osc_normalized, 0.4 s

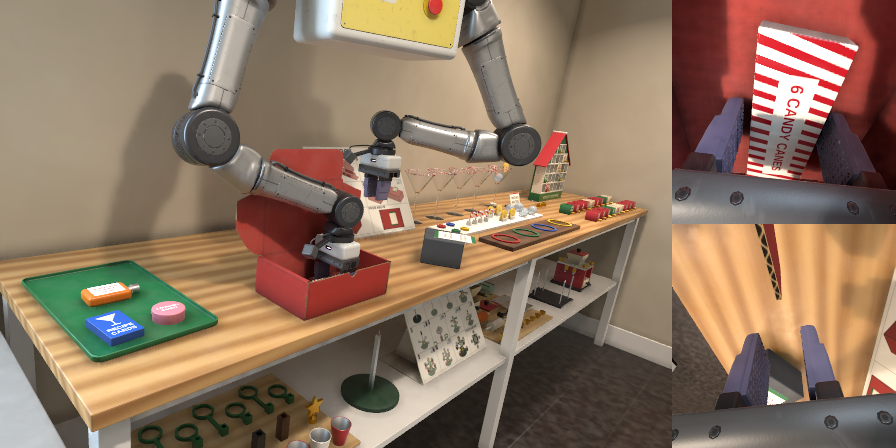R 103 -120 1053, 0 0 -100, 96 29 0, 30. L -26 49 878, 0 1 -100, 96 28 0, 64. Base. Camera -892 542 1281, 84 -47 -26, -46 -88 11

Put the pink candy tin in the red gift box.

[0.000, 0.000, 0.000, 0.000, 0.000, 0.000, 0.37, 0.002, -0.002, 0.244, 0.000, 0.000, 0.000, -0.37, 0.000, 0.000, 0.000]
